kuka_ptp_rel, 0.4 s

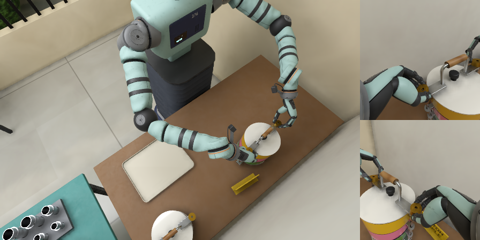R joints 57 39 -42 72 94 -58 40, 617 -106 200, -14 52 -84, 97 26 0, 16, tips 10 26 103, 22 55 105, 3 54 104. L joints 57 42 -50 86 67 -55 79, 607 83 201, 2 -54 -84, -100 -2 -1, 16, tips 17 -24 104, 20 -53 104, 3 -53 104. Torso joints 291. Base. Camera 661 -436 1020, -37 22 -90, 61 79 -6

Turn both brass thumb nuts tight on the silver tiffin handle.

R: PTP_REL {A1 -0.02, A2 0.18, A3 0.02, A4 0.29, A5 0.01, A6 -0.06, A7 0.18}
R: GRIP(1.3)
R: SET_thumb({thumb_x 1.8, thumb_y 0.3, thumb_z -0.5})
L: PTP_REL {A1 -0.15, A2 0.38, A3 0.09, A4 0.81, A5 -0.11, A6 -0.32, A7 0.54}
L: GRIP(0.7)
